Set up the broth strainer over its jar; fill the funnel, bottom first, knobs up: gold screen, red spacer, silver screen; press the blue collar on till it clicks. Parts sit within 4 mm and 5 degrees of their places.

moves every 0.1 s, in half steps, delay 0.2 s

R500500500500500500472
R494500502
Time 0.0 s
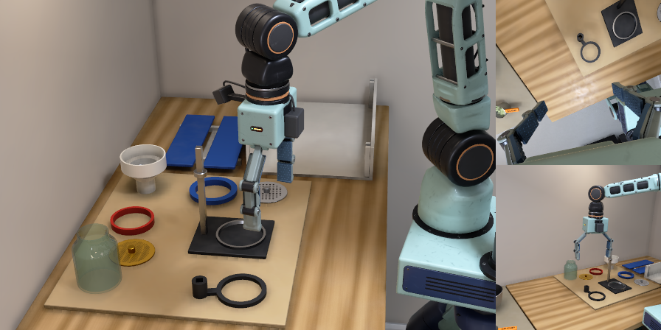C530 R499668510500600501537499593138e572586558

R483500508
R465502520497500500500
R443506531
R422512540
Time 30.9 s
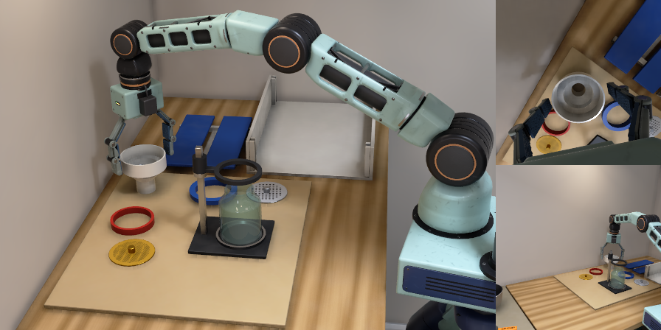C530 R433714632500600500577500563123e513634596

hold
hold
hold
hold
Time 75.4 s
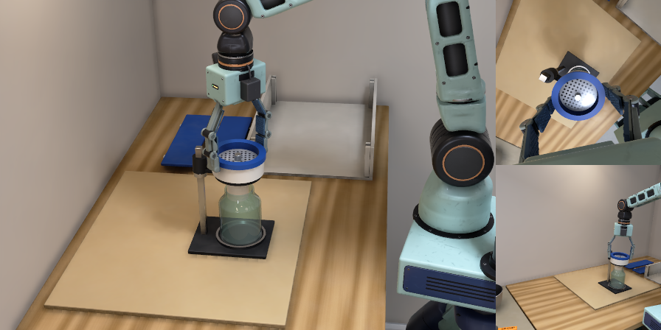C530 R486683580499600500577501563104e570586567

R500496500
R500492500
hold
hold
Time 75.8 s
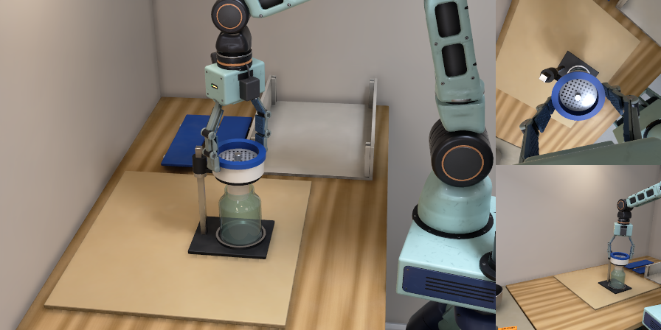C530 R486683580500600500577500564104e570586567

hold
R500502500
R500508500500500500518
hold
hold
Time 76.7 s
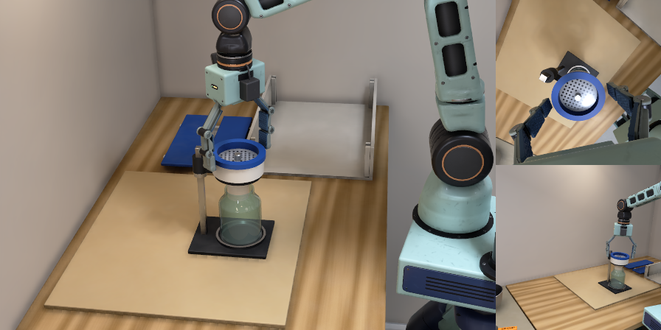C530 R486683580500600500577500564122e569586567

R500454493
R496434485500500500516
R491426462
R484428439
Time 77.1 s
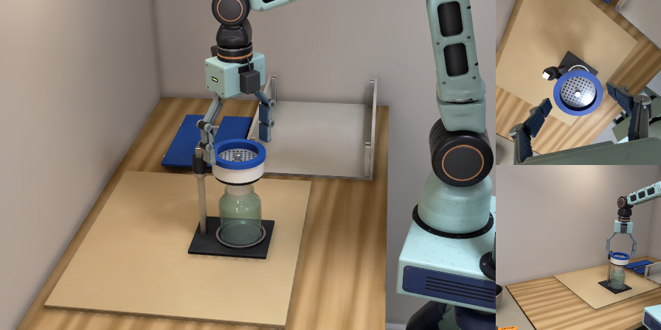C530 R486678579500600500577500564122e571586567

R479444423
R476462420
R480480427
R485492441
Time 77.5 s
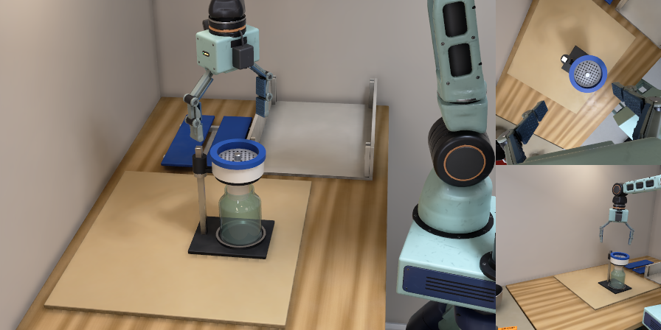C530 R483663567499600501577500563138e571586566

R490502460
R493508478
R495506491
hold
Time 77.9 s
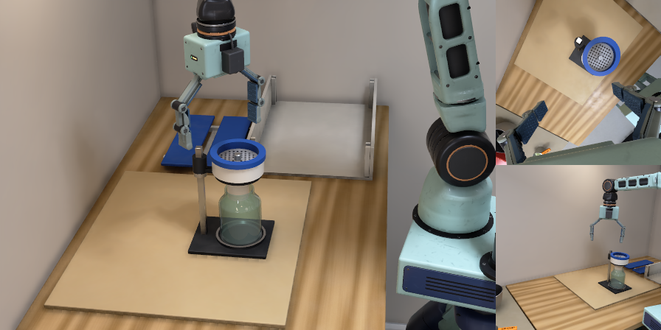C530 R479660554500600501577500563138e567587564

hold
hold
hold
hold
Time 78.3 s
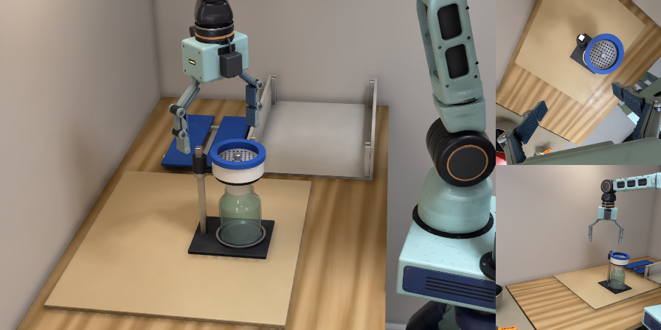C530 R479661553500600500577500564138e567587564

hold
hold
hold
hold
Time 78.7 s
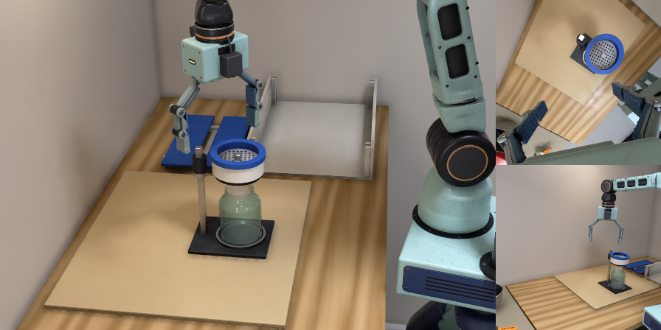C530 R479661553500600500577500564138e567587564

hold
hold
hold
hold
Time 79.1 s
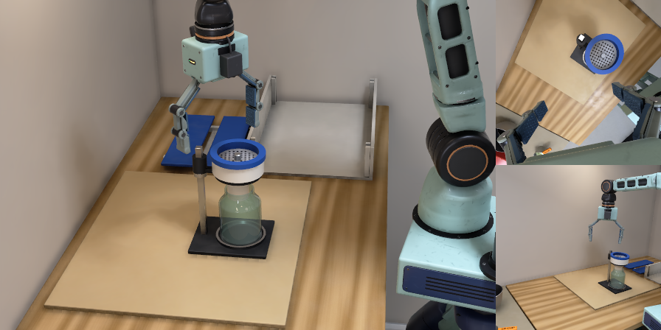C530 R479661553500600500577500564138e567587564

done
